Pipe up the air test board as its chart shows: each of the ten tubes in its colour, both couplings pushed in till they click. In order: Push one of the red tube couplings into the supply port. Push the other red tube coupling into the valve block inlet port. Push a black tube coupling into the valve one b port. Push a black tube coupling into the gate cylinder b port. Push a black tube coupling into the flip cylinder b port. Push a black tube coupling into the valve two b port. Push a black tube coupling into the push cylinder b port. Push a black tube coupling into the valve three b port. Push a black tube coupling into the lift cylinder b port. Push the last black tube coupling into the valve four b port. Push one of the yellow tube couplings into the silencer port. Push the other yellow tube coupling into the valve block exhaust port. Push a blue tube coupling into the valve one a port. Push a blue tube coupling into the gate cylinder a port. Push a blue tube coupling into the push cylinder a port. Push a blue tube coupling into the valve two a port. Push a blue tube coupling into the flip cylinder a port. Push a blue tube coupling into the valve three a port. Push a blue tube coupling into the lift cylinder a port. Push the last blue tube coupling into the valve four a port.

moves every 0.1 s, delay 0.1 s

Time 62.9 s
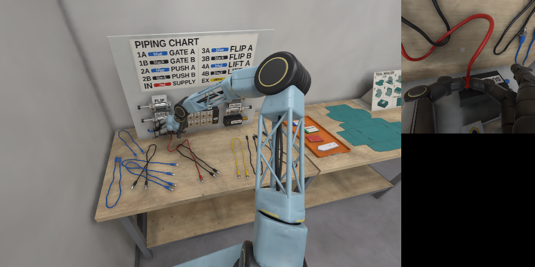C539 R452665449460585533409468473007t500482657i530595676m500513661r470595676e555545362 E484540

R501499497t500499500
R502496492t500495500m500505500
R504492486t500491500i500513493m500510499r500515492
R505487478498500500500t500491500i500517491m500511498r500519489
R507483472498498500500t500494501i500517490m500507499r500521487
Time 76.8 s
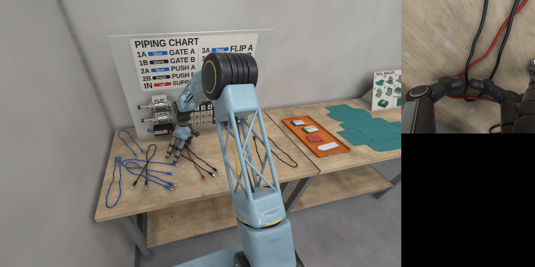C539 R473682433498600496446495416001t500485658i530625657m500509660r470621660e516541356 E484540

Rt500505500m500495500
Rt500505499m500494499
Rt500504497i500499500m500493496r500503497
Rt500511492i500496503m500483488r500500499
Rt500518488i500493506m500474481r500496503
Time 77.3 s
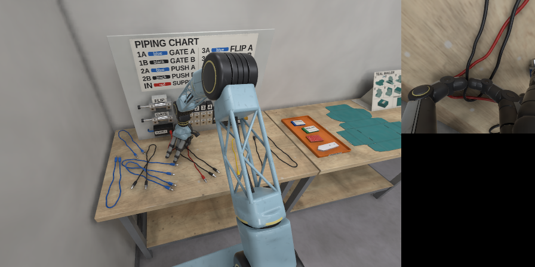C539 R473682433498600496446495416000t500486659i530623658m500508661r470620661e516541356 E484540

Rt500519486i500492506m500472478r500494505
Rt500519487i500492506m500472479r500494504
Ri500492506r500496503
Ri500492505r500496502
Ri500492505r500494504
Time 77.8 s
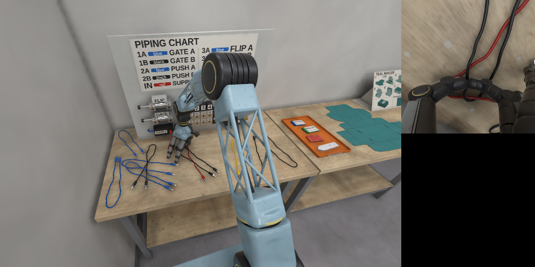C539 R473682433498600496446495416000t500486659i530612667m500508661r470611668e516541356 E484540

R500499500i500492505r500496503
R500496500i500492505r500494503
R499490500i500492505r500497501
R498483499i500491504r500499500
R497472499i500493503r500496502
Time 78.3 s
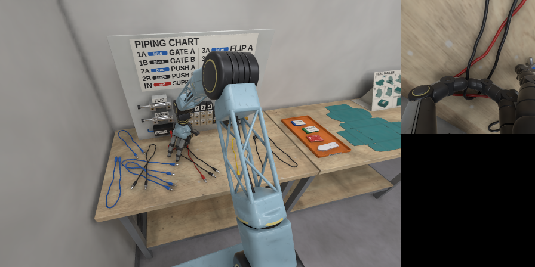C539 R473678433498600496446495416000t500487659i530599674m500508661r470604672e517539354 E484540

R496462500i500495502r500494503
R495459500
R495462500r500496502
R497472500r500496501
R498482500r500497501
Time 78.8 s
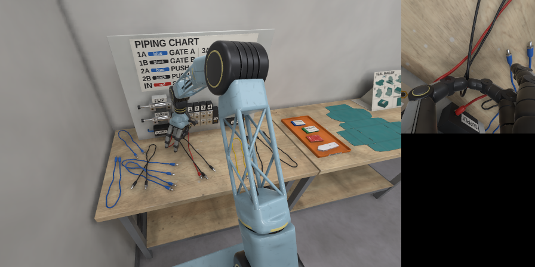C539 R470659433498600496446495416000t500487659i530595676m500508661r470597675e518532347 E484540

R499492500
Rr500499500
hold
hold
hold
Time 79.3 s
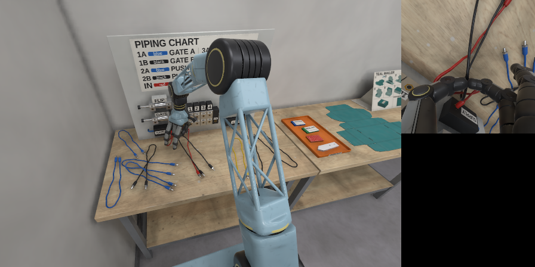C539 R470657433498600496446495416000t500487659i530595676m500508661r470594676e518532346 E484540

hold
hold
R500495499
R500489498
R500481496
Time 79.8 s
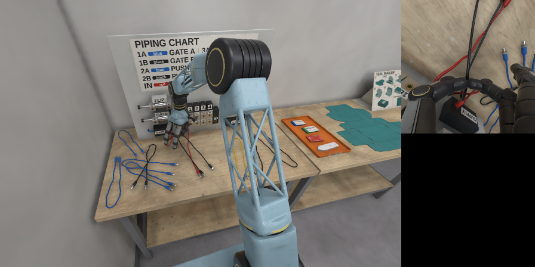C539 R470655432498600495446495416000t500487659i530595676m500508661r470594676e519531345 E484540

R501473494e501488485
R501465492e502486481
R500460491e504486480
R500459491e505487481
R500458493500501500500e504487482
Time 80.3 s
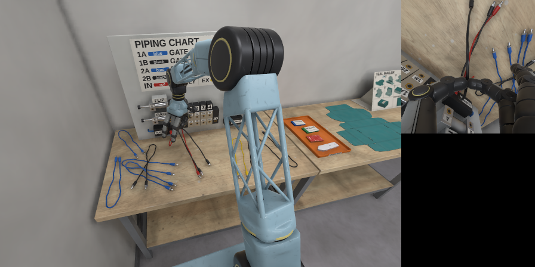C539 R470636428497600496446495416000t500487659i530595676m500508661r470594676e521523335 E484540

R500458495500504500500
R500458496499505500500
R500458497499506500500
R500457499500507500500
R500457499500508500500
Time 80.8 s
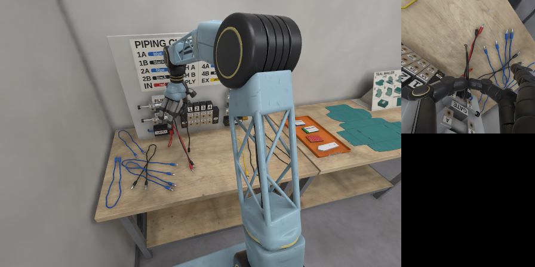C539 R470613426497600497438495422000t500487659i530595676m500508661r470594676e522518327 E484540

R500458499500508499500
R500458500500508499500
R500457499500508500500
R500458499500507500500
R500459499500507499500
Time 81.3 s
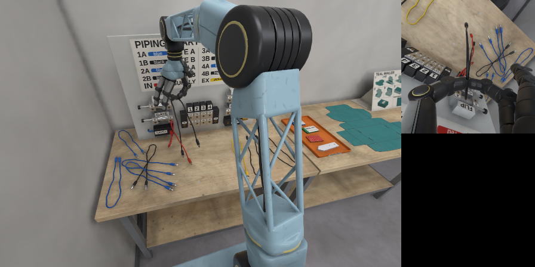C539 R470589426496600498427496432000t500487659i530595676m500508661r470594676e522516323 E484540

R500464500500507499500
R500470500500506500500
R501479500500504500500
R500487499
R500494499
